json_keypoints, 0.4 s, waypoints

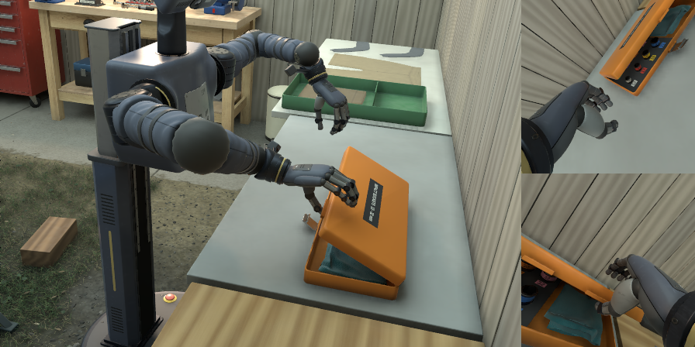R 516 -122 145, 62 4 -78, 78 5 63, 61, tips 15 8 124, 21 84 125, 4 84 125, -13 85 121, -28 86 109. L 395 299 160, 0 0 -100, -94 35 0, 30, tips 15 -25 124, 21 -69 125, 4 -69 125, -13 -70 122, -28 -72 110. Base. Camera 667 -1181 726, -27 86 -44, 94 32 5
{"right": {"points": [441.4, -127.2, 238.9, 484.7, -124.2, 119.9, 547.9, -119.7, 170.6], "thumb": [14.8, 8.3, 124.1], "index": [20.9, 84.4, 125.0], "middle": [3.8, 84.5, 125.1], "ring": [-12.7, 84.7, 121.1], "little": [-27.9, 86.4, 109.2]}, "left": {"points": [394.9, 299.7, 279.7, 371.9, 308.3, 159.7, 418.3, 290.7, 159.8], "thumb": [14.9, -24.5, 124.2], "index": [20.8, -69.1, 125.4], "middle": [4.0, -69.2, 125.4], "ring": [-12.9, -69.9, 121.8], "little": [-27.6, -71.6, 109.5]}, "base": [0.0, 0.0, 0.000]}

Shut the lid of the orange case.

{"right": {"points": [416.6, -128.8, 187.9, 464.9, -125.2, 71.2, 524.8, -121.2, 123.1], "thumb": [15.8, 10.3, 124.1], "index": [20.9, 84.6, 125.0], "middle": [3.9, 84.6, 124.9], "ring": [-12.6, 84.5, 121.1], "little": [-28.0, 86.4, 109.2]}, "left": {"points": [394.7, 300.1, 279.4, 371.8, 308.7, 159.3, 418.1, 291.2, 159.4], "thumb": [15.1, -25.0, 125.0], "index": [20.7, -69.3, 125.4], "middle": [4.1, -69.1, 125.6], "ring": [-12.9, -70.1, 121.8], "little": [-27.0, -71.4, 109.5]}}
